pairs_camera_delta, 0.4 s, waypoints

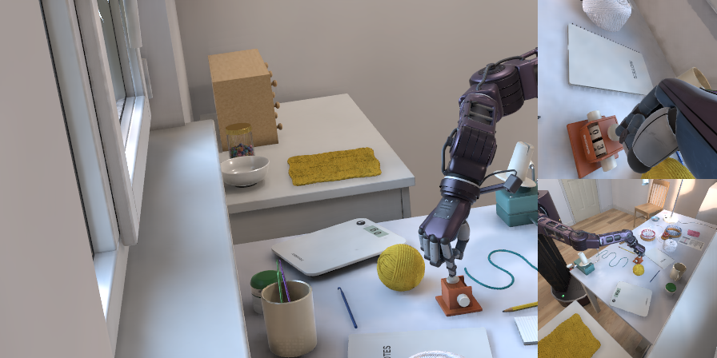R 295 148 1427, 13 94 33, -71 32 -63, 0, tips 18 37 67, 15 39 104, 5 37 62, -8 34 56, -19 32 50. Camera 705, -12 -94 -33

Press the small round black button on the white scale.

position x=-3 y=-27 z=-9 thumb thumb_x=+0 thumb_y=+0 thumb_z=+0 index index_x=+0 index_y=+0 index_z=+0 middle middle_x=+0 middle_y=+0 middle_z=+0 ring ring_x=+0 ring_y=+0 ring_z=+0 little little_x=+0 little_y=+0 little_z=+0
